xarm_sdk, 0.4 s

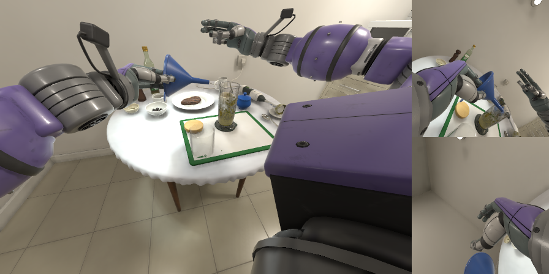R 432 -509 1143, 64 76 7, 74 -64 18, 60, tips 15 9 124, 24 84 126, 6 84 125, -10 40 66. L 456 -342 1047, -29 -92 -25, -95 31 -3, 0, tips 15 -40 124, 21 -53 125, 4 -53 125, -12 -57 121. Camera 173 -73 1157, 41 -66 -64, -85 -53 0
right.set_servo_cartesian([432.2, -509.0, 1143.1, 69.3, -78.6, 160.3])
right.set_gripper_position(533)
right.move_thumb(14.7, 9.1, 124.4)
right.move_index(24.0, 84.3, 125.9)
right.move_middle(6.4, 84.3, 125.5)
right.move_ring(-9.8, 40.5, 66.2)
left.set_servo_cartesian([455.6, -341.8, 1047.2, -172.0, -75.4, -115.9])
left.set_gripper_position(0)
left.move_thumb(15.2, -39.8, 124.0)
left.move_index(20.7, -53.4, 125.1)
left.move_middle(4.5, -52.9, 125.4)
left.move_ring(-11.8, -57.3, 120.7)

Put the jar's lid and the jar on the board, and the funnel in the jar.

right.set_servo_cartesian([432.2, -508.9, 1142.8, 69.3, -78.6, 160.3])
right.set_gripper_position(534)
right.move_thumb(14.9, 9.6, 124.4)
right.move_index(24.0, 84.5, 125.9)
right.move_middle(6.3, 84.6, 125.5)
right.move_ring(-9.8, 40.4, 65.6)
left.set_servo_cartesian([433.0, -342.2, 1037.8, -148.9, -57.5, -141.1])
left.move_thumb(15.3, -52.7, 119.2)
left.move_index(20.0, -45.4, 121.6)
left.move_middle(3.8, -49.3, 123.5)
left.move_ring(-12.6, -57.2, 121.0)
